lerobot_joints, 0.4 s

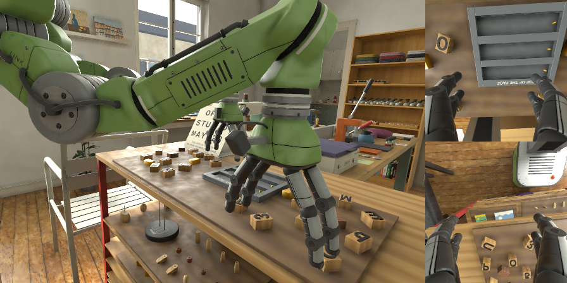R joints 46 -39 78 77 111 158 -25, 300 -427 108, 0 0 -100, 0 100 0, 126, tips 18 -74 147, 18 74 147, -18 74 147, -18 -74 147. L joints -32 14 52 43 126 140 -111, 512 -70 107, -1 0 -100, 3 -100 0, 120, tips 18 68 147, 18 -68 147, -18 -68 147, -18 68 147. Torso joints 709. Base. Camera 42 -614 285, 60 78 -20, 80 -60 3
{"right_j1.pos": 46.2, "right_j2.pos": -39.5, "right_j3.pos": 78.5, "right_j4.pos": 77.4, "right_j5.pos": 111.2, "right_j6.pos": 158.0, "right_j7.pos": -24.9, "right_grip.pos": 100, "right_thumb_x.pos": 18.4, "right_thumb_y.pos": -73.8, "right_thumb_z.pos": 146.7, "right_index_x.pos": 18.4, "right_index_y.pos": 73.7, "right_index_z.pos": 146.7, "right_middle_x.pos": -18.4, "right_middle_y.pos": 73.7, "right_middle_z.pos": 146.7, "right_ring_x.pos": -18.4, "right_ring_y.pos": -73.6, "right_ring_z.pos": 146.7, "left_j1.pos": -31.6, "left_j2.pos": 13.8, "left_j3.pos": 52.0, "left_j4.pos": 42.8, "left_j5.pos": 126.1, "left_j6.pos": 140.3, "left_j7.pos": -110.6, "left_grip.pos": 95, "left_thumb_x.pos": 18.4, "left_thumb_y.pos": 68.1, "left_thumb_z.pos": 146.9, "left_index_x.pos": 18.4, "left_index_y.pos": -68.0, "left_index_z.pos": 147.0, "left_middle_x.pos": -18.4, "left_middle_y.pos": -68.0, "left_middle_z.pos": 147.0, "left_ring_x.pos": -18.4, "left_ring_y.pos": 68.1, "left_ring_z.pos": 147.0, "t1.pos": 709.2, "forward.pos": 0.0, "left.pos": 0.0, "turn_left.pos": 0.0}

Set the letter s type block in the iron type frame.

{"right_j1.pos": 46.2, "right_j2.pos": -39.4, "right_j3.pos": 78.4, "right_j4.pos": 77.4, "right_j5.pos": 111.3, "right_j6.pos": 158.0, "right_j7.pos": -24.9, "right_grip.pos": 100, "right_thumb_x.pos": 18.4, "right_thumb_y.pos": -73.8, "right_thumb_z.pos": 146.7, "right_index_x.pos": 18.4, "right_index_y.pos": 73.6, "right_index_z.pos": 146.7, "right_middle_x.pos": -18.4, "right_middle_y.pos": 73.6, "right_middle_z.pos": 146.7, "right_ring_x.pos": -18.4, "right_ring_y.pos": -73.6, "right_ring_z.pos": 146.7, "left_j1.pos": -27.0, "left_j2.pos": 15.4, "left_j3.pos": 49.3, "left_j4.pos": 42.1, "left_j5.pos": 127.6, "left_j6.pos": 140.8, "left_j7.pos": -106.5, "left_grip.pos": 72, "left_thumb_x.pos": 18.4, "left_thumb_y.pos": 55.7, "left_thumb_z.pos": 146.9, "left_index_x.pos": 18.4, "left_index_y.pos": -49.5, "left_index_z.pos": 146.9, "left_middle_x.pos": -18.4, "left_middle_y.pos": -49.5, "left_middle_z.pos": 146.9, "left_ring_x.pos": -18.4, "left_ring_y.pos": 49.5, "left_ring_z.pos": 146.9, "t1.pos": 709.2, "forward.pos": 0.1, "left.pos": -0.1, "turn_left.pos": 0.0}
